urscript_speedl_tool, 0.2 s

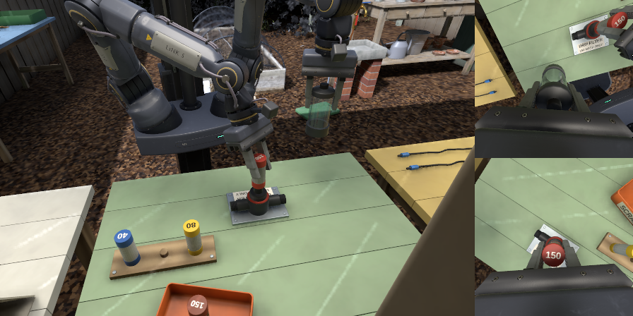R 46 413 510, 29 92 -26, -67 0 -74, 33. L 196 299 619, 0 100 0, -98 0 20, 52. Base. Camera 559, -1 60 80, 100 2 0

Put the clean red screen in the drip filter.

speedl(in_tool([-0.008, 0.000, 0.020, 0.00, 0.00, 0.00]), a=5) # right
rq_move(188) # right
speedl(in_tool([0.000, 0.000, 0.000, 0.00, 0.00, 0.00]), a=5) # left
rq_move(157) # left
set_base([0.000, 0.000, 0.00])
